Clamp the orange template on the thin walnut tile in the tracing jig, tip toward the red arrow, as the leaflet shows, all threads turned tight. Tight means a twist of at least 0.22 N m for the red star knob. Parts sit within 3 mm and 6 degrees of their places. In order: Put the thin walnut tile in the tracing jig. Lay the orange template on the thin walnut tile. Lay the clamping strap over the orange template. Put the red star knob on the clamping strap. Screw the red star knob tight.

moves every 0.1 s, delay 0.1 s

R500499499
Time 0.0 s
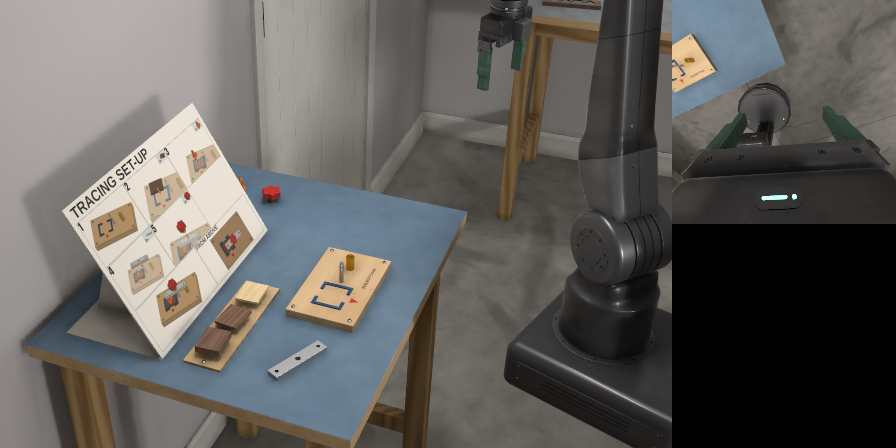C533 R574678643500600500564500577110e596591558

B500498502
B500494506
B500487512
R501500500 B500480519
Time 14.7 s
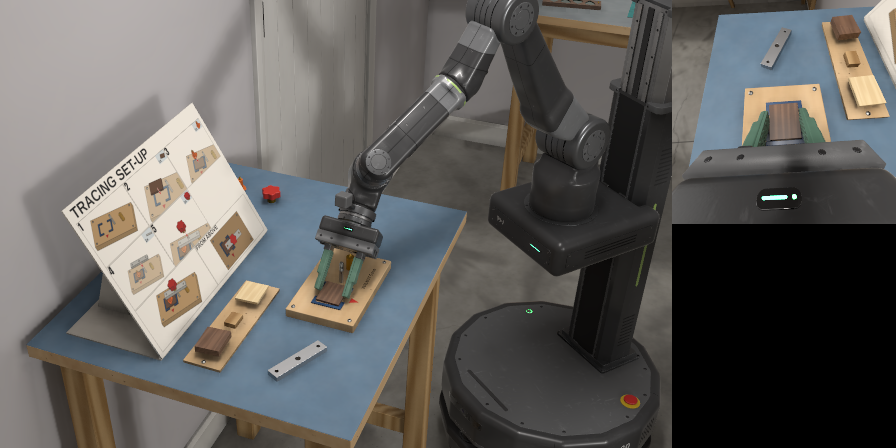C533 R495751572470569434407495537043e572644643

R501502501496500498500
R500502501497500498500
R500502501498500499500
hold
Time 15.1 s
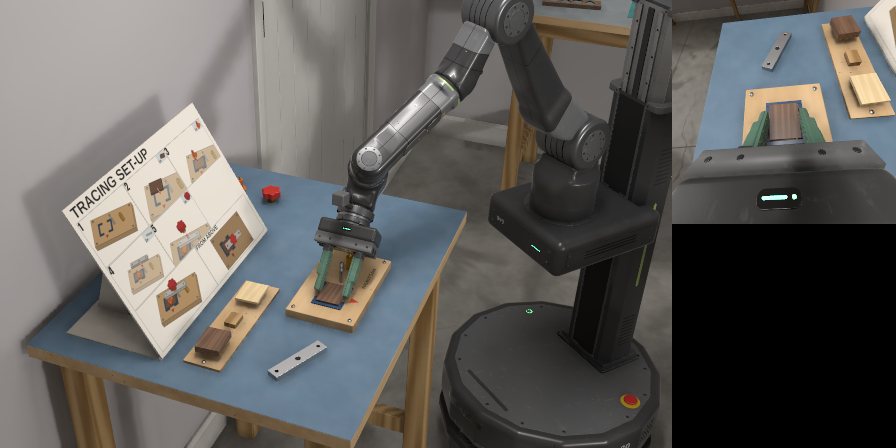C533 R495751572472566431407500537043e570645644

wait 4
R501500501
R501498501
R501496501
R501494501
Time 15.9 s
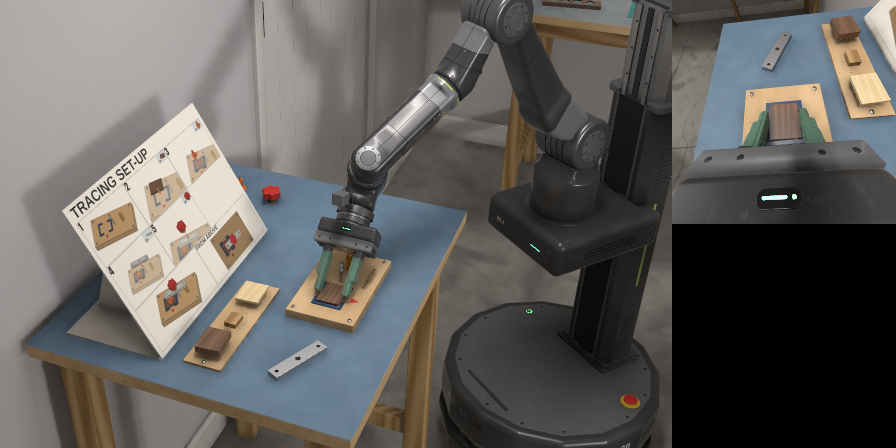C533 R495751572472566430407500537043e570645645

hold
hold
R500499500
hold
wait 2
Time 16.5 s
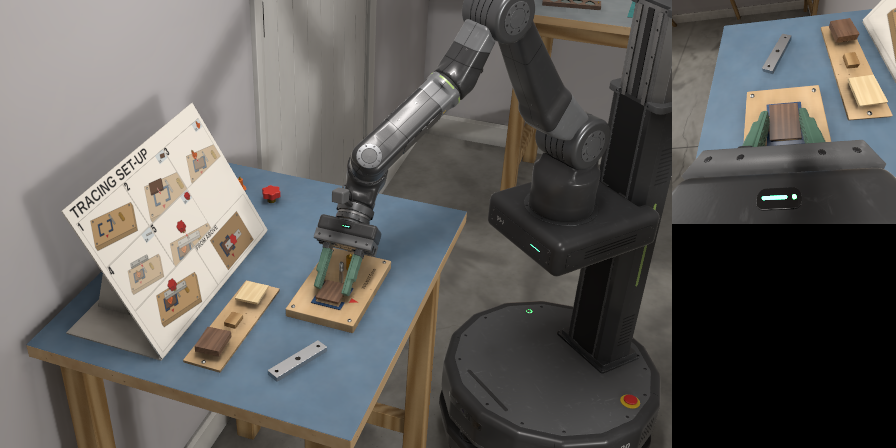C533 R494750572472566430407500537043e570644645

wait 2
R501499501501499501500
R500500502502499503500
R500501502503500503500
R501502501503500502500
R502502499
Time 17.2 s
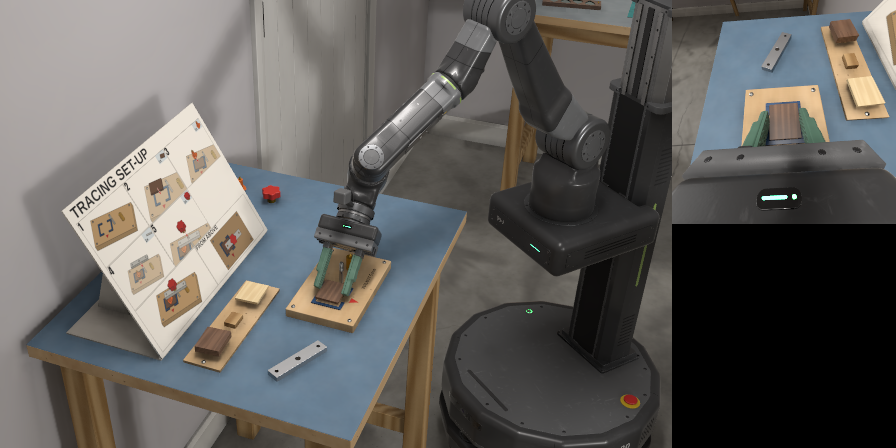C533 R494750573471567432407496536043e571644645

R502501498
R502500499498500499500
R501500500496500498500
R501501501495500498500
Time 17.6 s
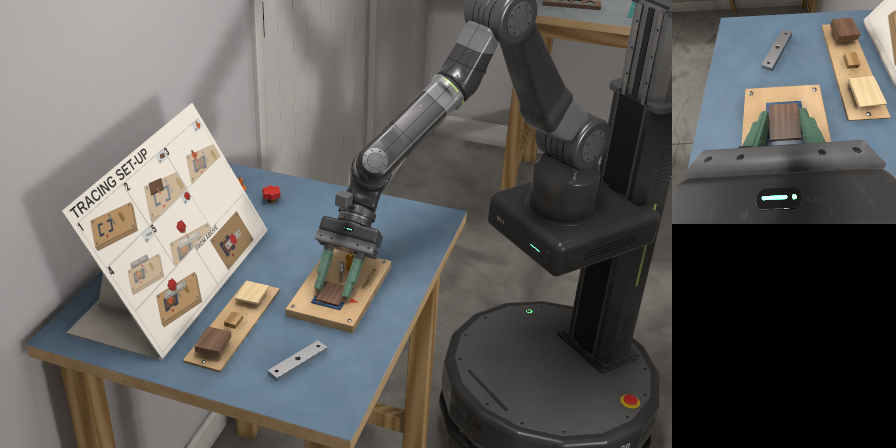C533 R495751572470567432407496537043e571644644

R500502501496500498500
hold
hold
hold
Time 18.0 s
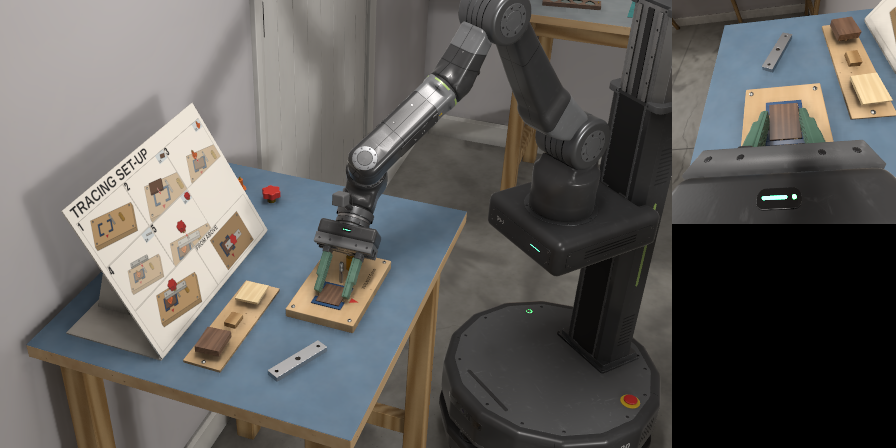C533 R495752572472565429407500537043e569645645

R501499501500500500513
hold
hold
hold
hold
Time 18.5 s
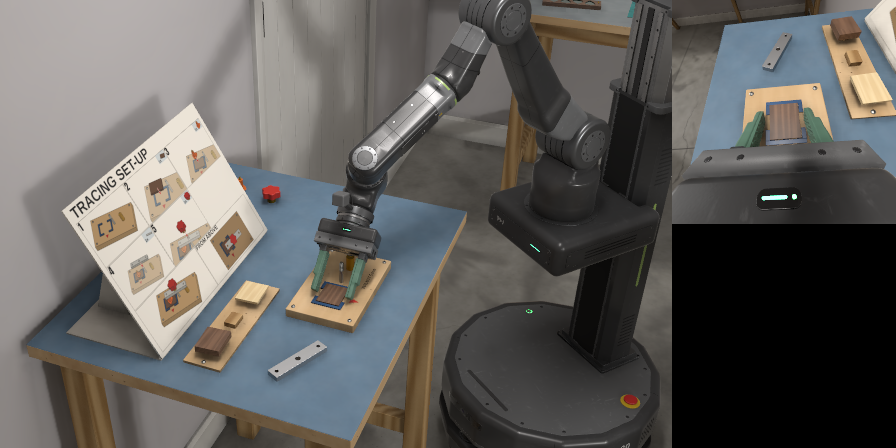C533 R495752572472565429407500537056e569645645

hold
R501497501
R502493503
R503487506
R503481509500500500476
R504475513
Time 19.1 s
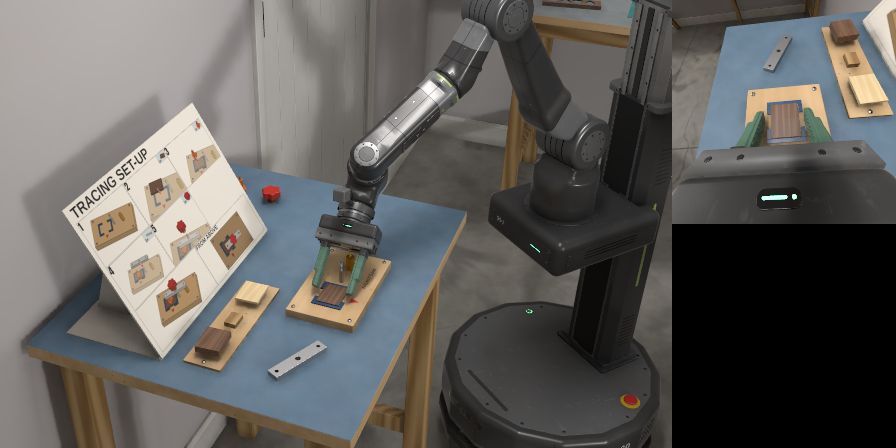C533 R495748574472565429407500537056e572642647

R505472519
R506469527501499500500
R505467534
R504467541502498499500
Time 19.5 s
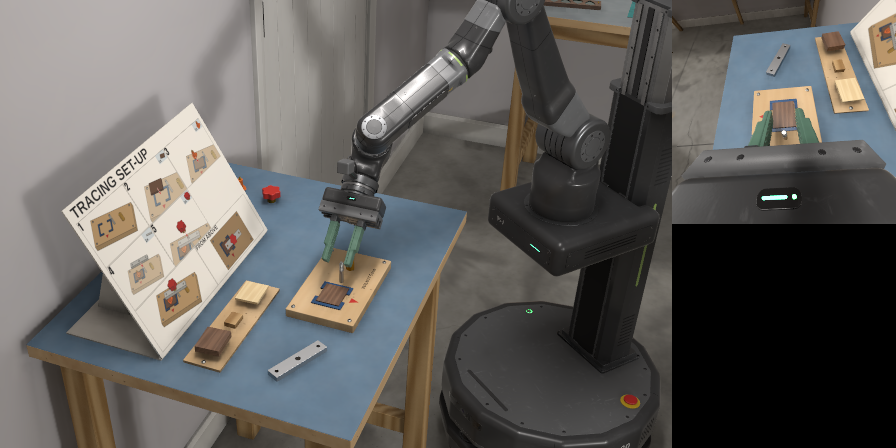C533 R497738581472565429407500536032e577637653

R502468546502498499500
R498471549502498499500
R495475550502498499500
R490480551502497499500
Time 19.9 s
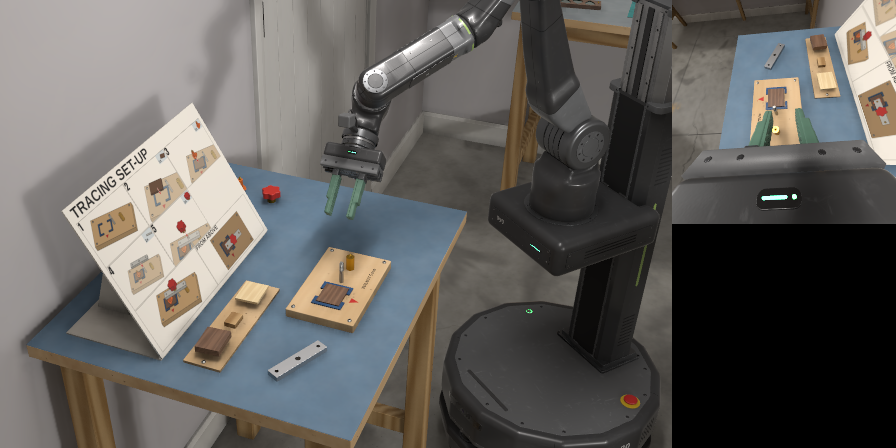C533 R498724600475567430406500534032e585630665

R486484552502497499500
R482489552502498500500
R479494551502498500500
R475499550502497499500
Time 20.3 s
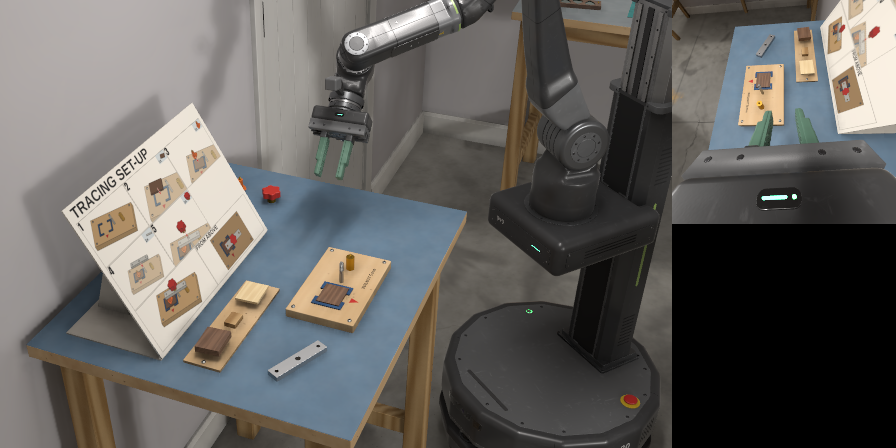C533 R492717622478569431405500531032e585629673

R472503549502497499500
R470507547502498500500
R469510544502498500500
R468514542501498500500
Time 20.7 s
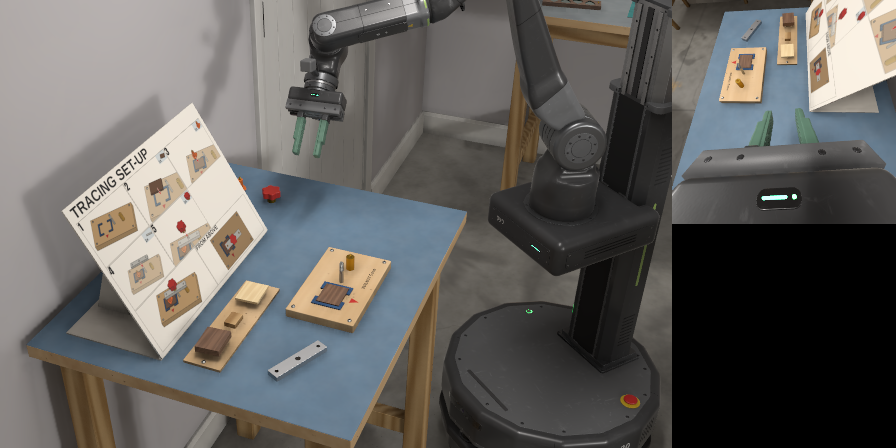C533 R480718643481571432404500527032e574633680

R466516541501498500500
R465518540501498500500
R465520538502498500500
R465522536502498500500
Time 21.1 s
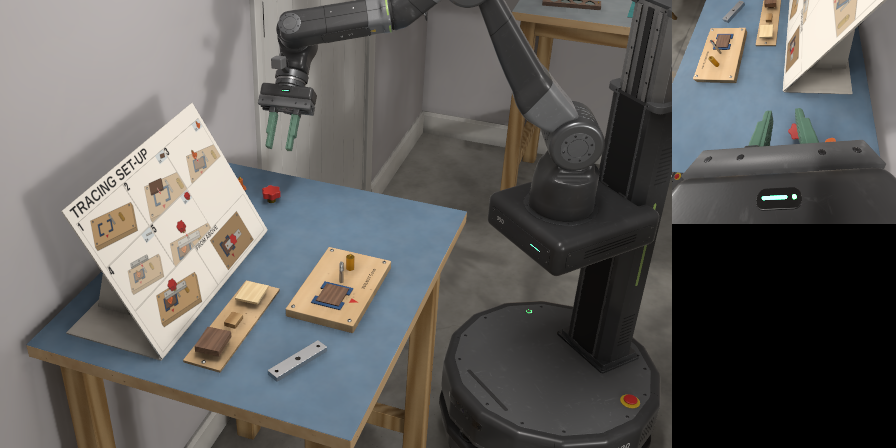C533 R465725661484572433403500523032e559643686

R465522533
R468524528501499500500
R474524521
R483523512501499501500
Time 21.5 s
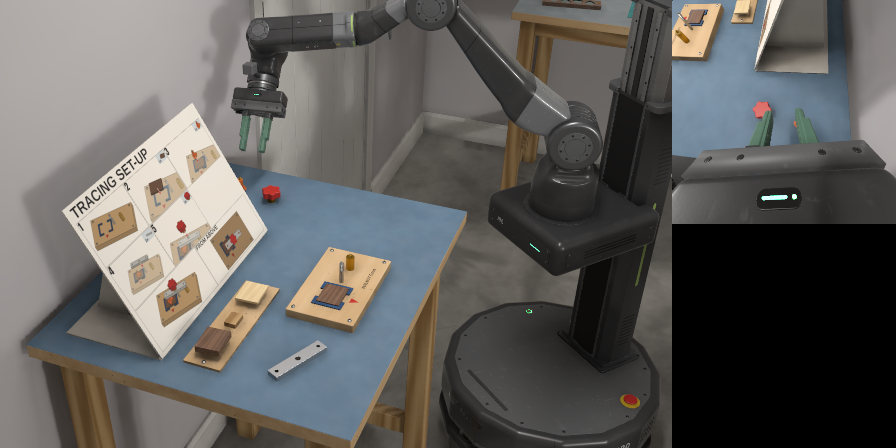C533 R450735676487574434402501521032e543658693

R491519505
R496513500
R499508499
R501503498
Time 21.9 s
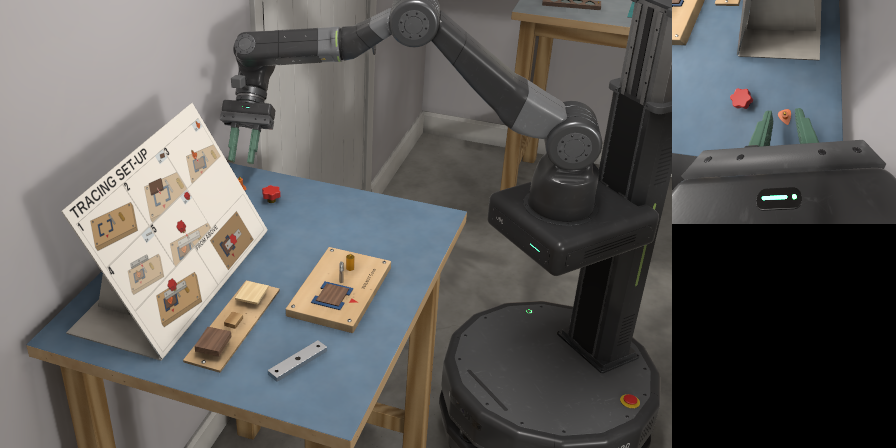C533 R444745679487574434402500520032e537667695

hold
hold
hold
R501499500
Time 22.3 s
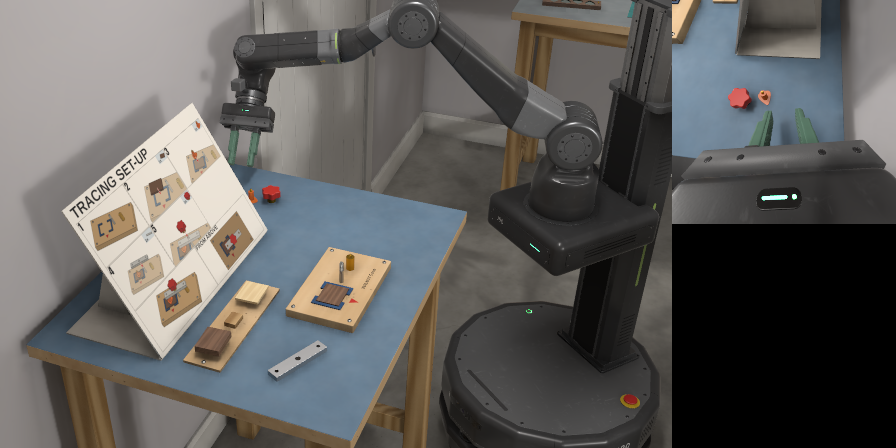C533 R444745679487574434402500520032e537667695

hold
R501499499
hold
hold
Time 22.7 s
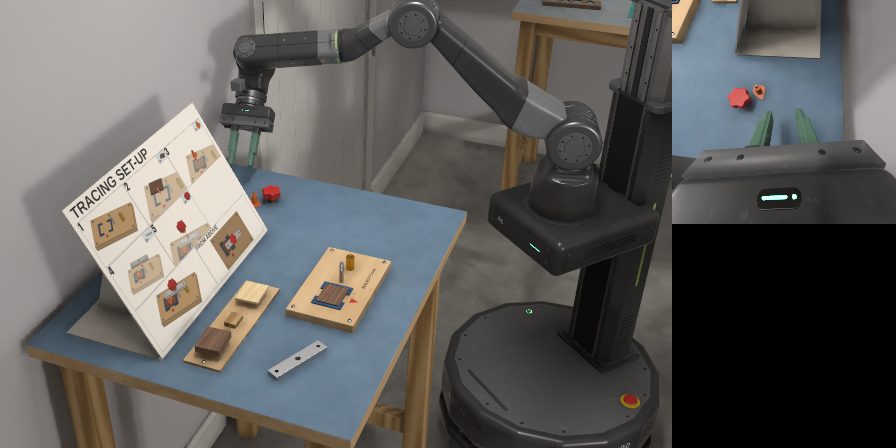C533 R444745679487574434402500520032e537667695

hold
R503498497501502500500
R504497494502505499500
R507496487504510498500
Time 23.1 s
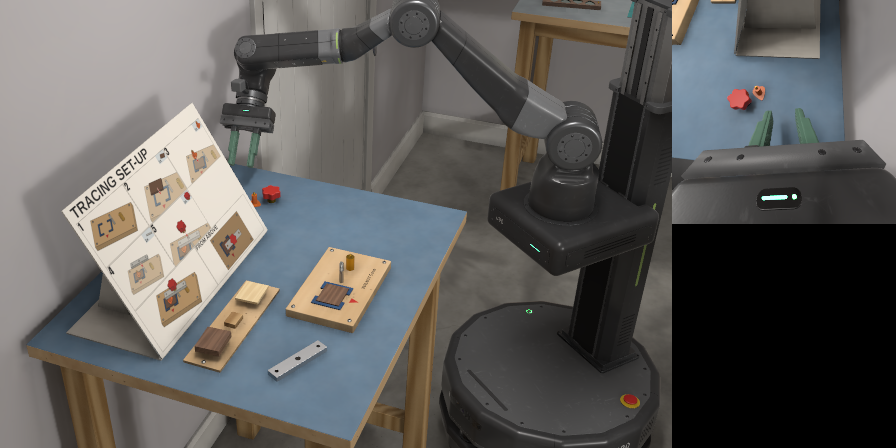C533 R444745678485575435402500522032e537666695

R510497482507515498500
R514497477509519497500
R516498475510522496500
R515500475509521496500
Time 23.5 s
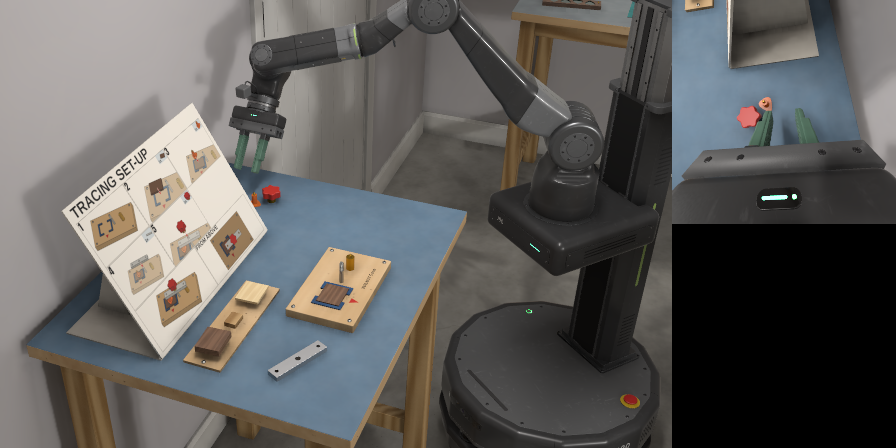C533 R449744670475582448410501544032e545656687

R513501478507519496500
R510502485505514496500
R507501491504508497500
R504500496502504499500
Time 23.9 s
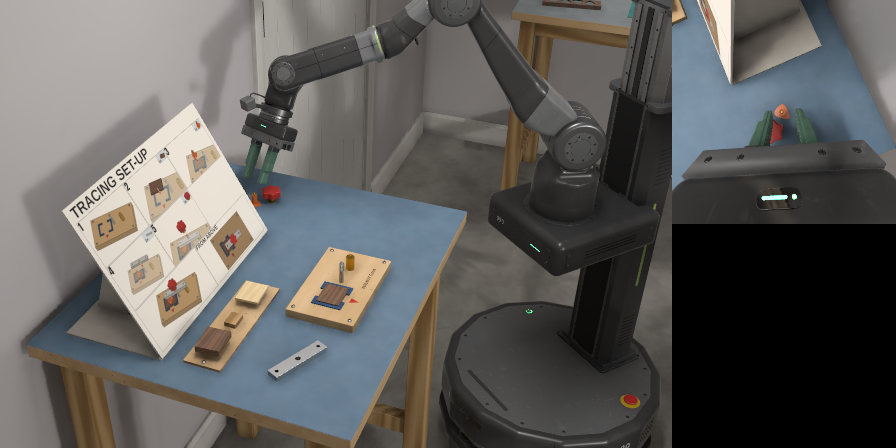C533 R453745662469588463424500565032e553648678

R502499498
hold
hold
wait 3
R500502498
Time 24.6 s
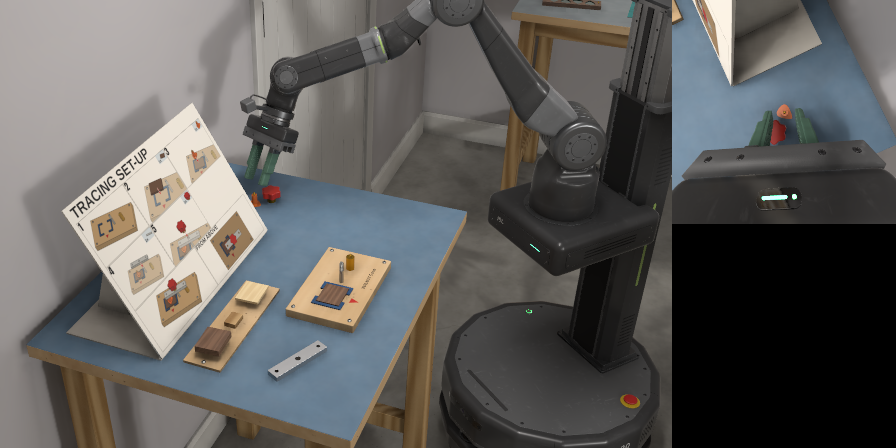C533 R454745661469588465425500566032e554648676

R499507497
R498512496
R497515496
R498517496
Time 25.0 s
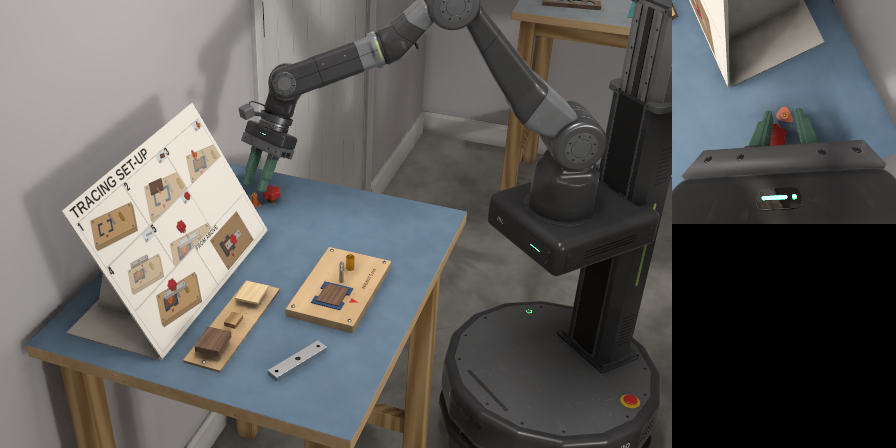C533 R453749660469588465425500566032e552649676

R499516497
R500511499
R500507499
R501503500
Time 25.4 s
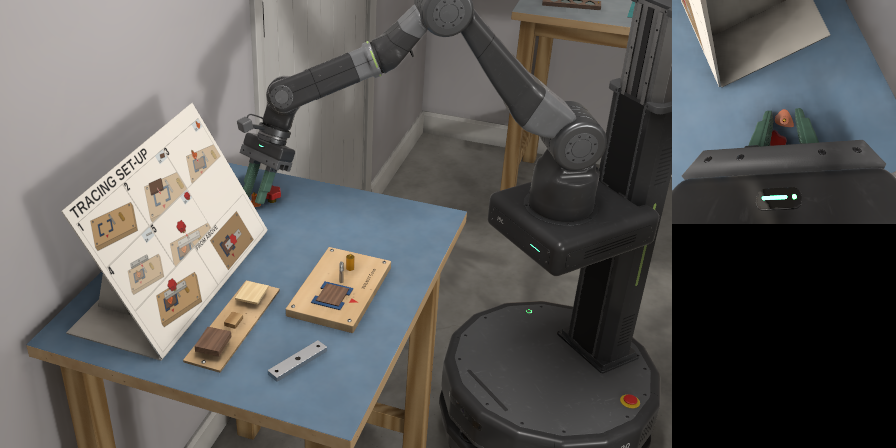C533 R452755659469588465425500566032e549652675

hold
hold
R501499500500500500475
hold
hold
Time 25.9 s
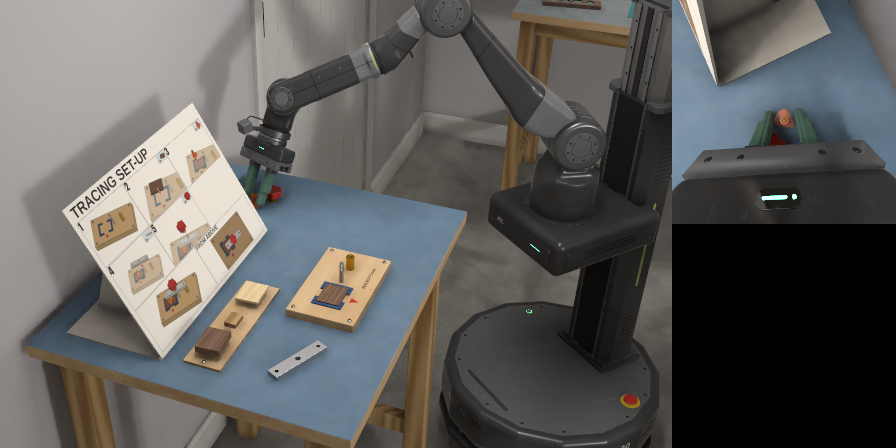C533 R452756659469588465425500566032e549653675

hold
hold
hold
hold
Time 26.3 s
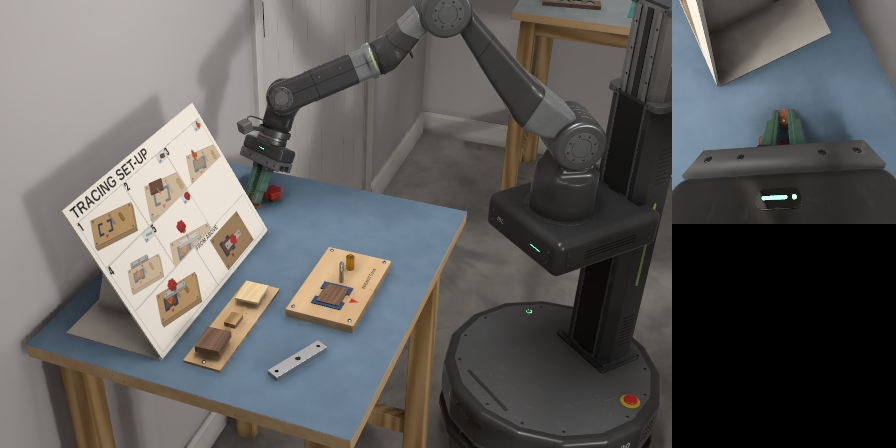C533 R452756659469588465425500566011e548653675

hold
R501495499
R501491499
R502483496500502500500
R504477492500505500500
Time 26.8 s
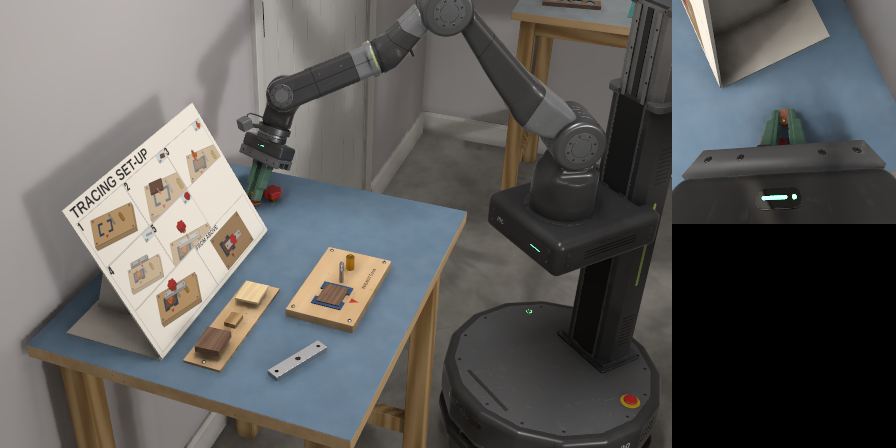C533 R452754659469588465426500567011e549652675

R509471483500511500500
R512468475501517500500
R515468468501522500500
R517470464500525500500
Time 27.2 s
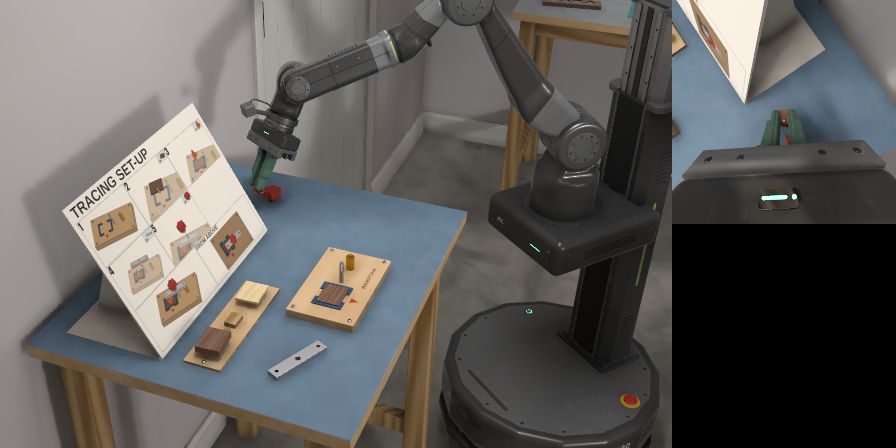C533 R455742651463588472440500580011e557646671

R518474462500526501500
R519477462500526501500
R519481461500527500500
R520484461499528500500
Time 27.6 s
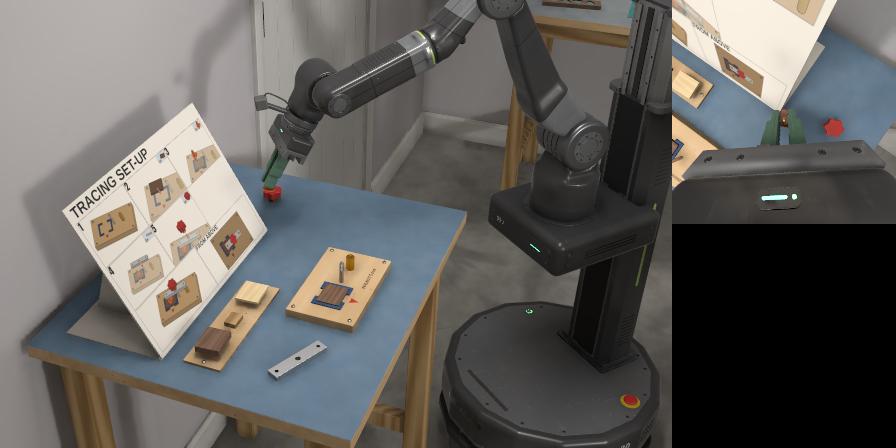C533 R463731635455588488474499596011e569639661

R521487459499530500500
R523490457500531500500
R524495455500532500500
R525500454500533500500
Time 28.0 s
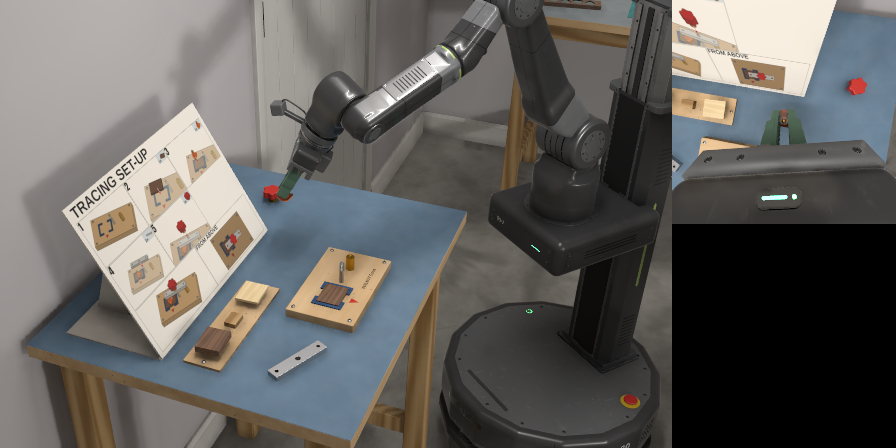C533 R472726616454588509518499598011e575639650

R526505454500534500500
R526509454500533500500
R526514455499532501500
R526518456499532501500
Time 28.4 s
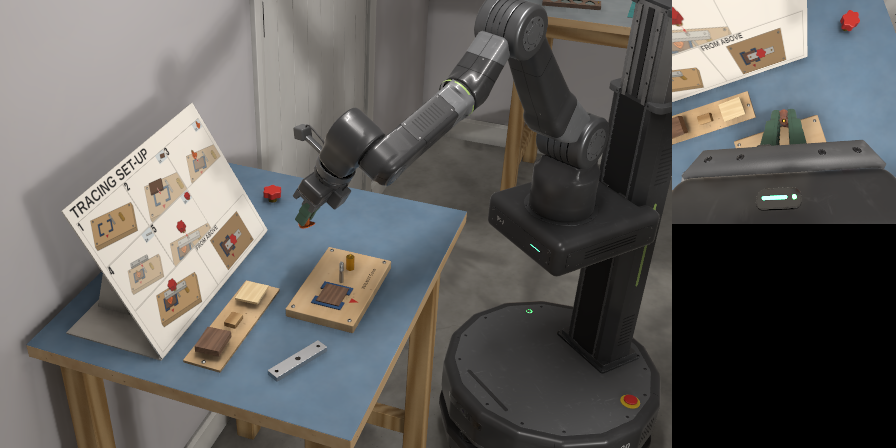C533 R483729596463588530562499579011e574648634

R524522459500530500500
R522524463500526499500
R517524473500520500500
R512523482499513500500
